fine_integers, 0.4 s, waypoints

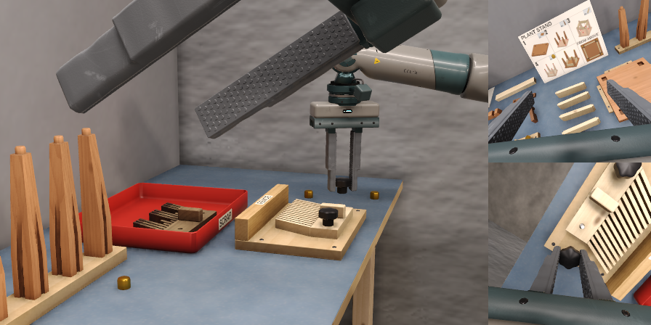R 713 -413 74, 0 0 -100, 79 61 0, 32. L 436 508 351, 81 20 -55, 8 -97 -24, 128. Base. Camera 185 825 397, 51 -83 -20, -85 -52 0
71329,-41298,7437,13797,28193,-4,3231,43604,50777,35080,-25605,648,-13302,12800,0,0,0

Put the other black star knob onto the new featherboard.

69743,-37114,7233,-208,31431,-7,40,43625,50835,35031,-25601,657,-13309,12800,6,-26,4
